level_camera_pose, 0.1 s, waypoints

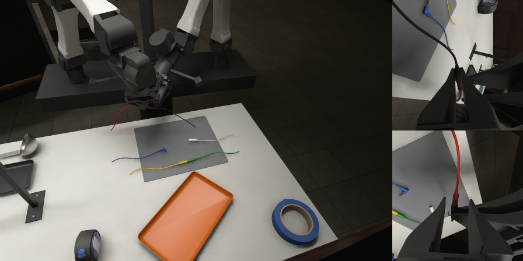R -144 467 572, 36 89 27, 9 -32 94, 32. L -99 479 579, -40 47 -79, -7 -87 -48, 9. Camera 595, 4 71 70, 100 -5 0
R464617393536589527509468594032 L475620395460547421493413452009

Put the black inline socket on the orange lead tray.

R454609392538589526509468594032 L475620395459547422493413452000
